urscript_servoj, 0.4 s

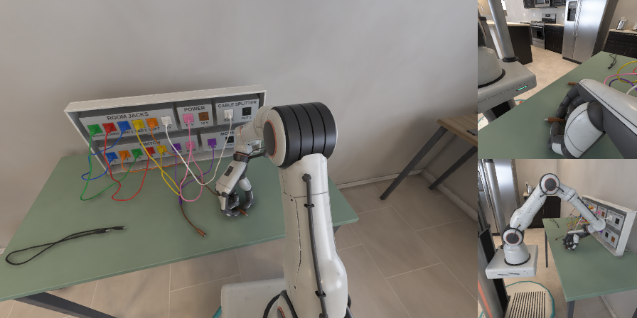R joints -6 32 101 -12 109 -147, 410 101 -2, -44 -26 -86, -50 87 0, 4, tips 25 48 154, 25 84 156, 9 61 105, -14 57 94, -30 55 84. Torso joints 390. Base. Camera 23 149 660, 71 -7 -70, -10 -100 0
servoj([-0.1083, 0.5564, 1.7548, -0.2148, 1.9026, -2.5727])
rq_move(248)
set_thumb([0.025, 0.048, 0.154])
set_index([0.025, 0.084, 0.156])
set_middle([0.009, 0.061, 0.105])
set_ring([-0.014, 0.057, 0.094])
set_little([-0.030, 0.055, 0.084])
set_torso([0.390])
set_base([0.000, 0.000, 0.0000])

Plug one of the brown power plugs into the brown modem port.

servoj([-0.1076, 0.5590, 1.7554, -0.2142, 1.9015, -2.5752])
rq_move(255)
set_thumb([0.024, 0.052, 0.154])
set_index([0.026, 0.077, 0.157])
set_middle([0.009, 0.062, 0.105])
set_little([-0.030, 0.056, 0.084])
